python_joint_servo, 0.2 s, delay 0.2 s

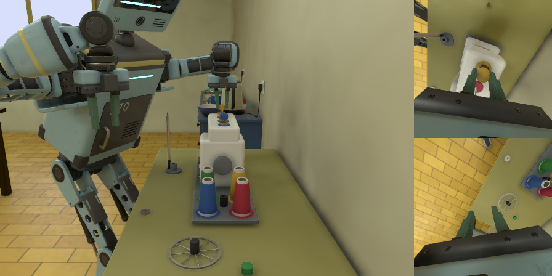R joints 127 76 -76 115 -77 111 -120, 399 -405 343, 0 0 -100, 33 95 0, 38. L joints 124 58 -82 128 -78 99 -164, 386 240 282, 0 0 -100, 82 57 0, 26. Torso joints 414. Base. Camera 968 -958 517, -46 85 -27, 88 48 0
right.servo_j([2.213, 1.334, -1.326, 2.000, -1.342, 1.940, -2.096])
right.gripper.move(0.038)
left.servo_j([2.159, 1.009, -1.437, 2.235, -1.359, 1.720, -2.860])
left.gripper.move(0.026)
torso.move(0.414)
base.move(0.000, 0.000, 0.000)

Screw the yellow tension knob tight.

left.servo_j([2.160, 1.009, -1.438, 2.234, -1.358, 1.725, -2.839])
left.gripper.move(0.038)
